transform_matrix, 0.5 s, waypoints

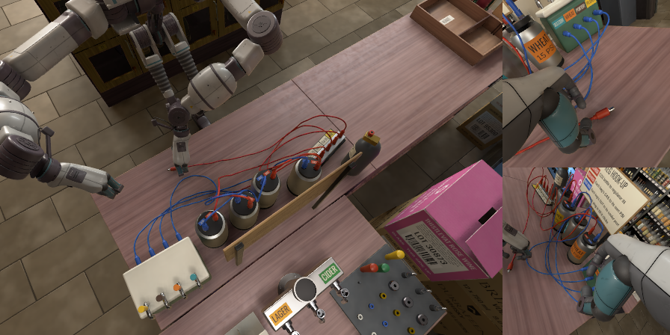R 738 -554 328, 0 0 -100, 74 68 0, 11, tips 24 36 133, 26 80 135, 9 55 93. L 649 -300 30, -5 -12 -99, -93 37 0, 11, tips 24 -36 133, 26 -80 135, 9 -55 93. Base. Camera 1219 -384 1184, -31 27 -91, 58 81 4
right matrix: -0.676 0.737 -0.002 0.738 0.737 0.676 -0.004 -0.554 -0.002 -0.004 -1.000 0.328; gripper: 0.011; thumb: 0.024 0.036 0.133; index: 0.026 0.080 0.135; middle: 0.009 0.055 0.093
left matrix: -0.367 -0.929 -0.053 0.649 -0.920 0.370 -0.125 -0.300 0.136 0.003 -0.991 0.030; gripper: 0.011; thumb: 0.024 -0.036 0.133; index: 0.026 -0.080 0.135; middle: 0.009 -0.055 0.093
base: 0.000 0.000 0.000

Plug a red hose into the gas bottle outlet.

right index: 0.026 0.080 0.136
left matrix: -0.365 -0.929 -0.055 0.648 -0.921 0.369 -0.125 -0.303 0.136 0.005 -0.991 -0.001; middle: 0.008 -0.055 0.092
